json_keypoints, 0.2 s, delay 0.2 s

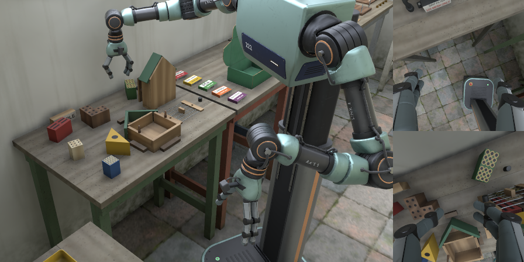R 398 -629 1024, 0 0 -100, -99 -15 0, 55, tips 0 -36 145, 12 35 146, -12 35 146. L 385 311 1031, 25 0 -97, 0 -100 0, 126, tips 0 75 145, 12 -74 147, -12 -74 147. Base. Camera 816 919 1801, -38 -74 -56, -90 44 3
{"right": {"points": [398.2, -629.2, 1143.9, 435.0, -623.4, 1023.9, 361.2, -634.4, 1024.0], "thumb": [0.0, -36.3, 145.3], "index": [11.5, 35.4, 146.3], "middle": [-11.5, 35.4, 146.3]}, "left": {"points": [354.7, 311.5, 1147.1, 385.0, 238.4, 1031.0, 385.1, 384.5, 1031.0], "thumb": [0.0, 75.1, 145.4], "index": [11.5, -74.1, 146.5], "middle": [-11.5, -74.1, 146.5]}, "base": [0.0, 0.0, 0.000]}

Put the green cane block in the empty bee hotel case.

{"right": {"points": [326.5, -709.9, 1111.5, 363.5, -715.5, 991.4, 289.4, -703.0, 991.5], "thumb": [0.0, -36.5, 145.3], "index": [11.5, 35.8, 146.3], "middle": [-11.5, 35.8, 146.3]}, "left": {"points": [354.9, 311.9, 1146.9, 385.2, 238.7, 1030.8, 385.2, 384.8, 1030.7]}, "base": [0.2, 0.1, 0.000]}
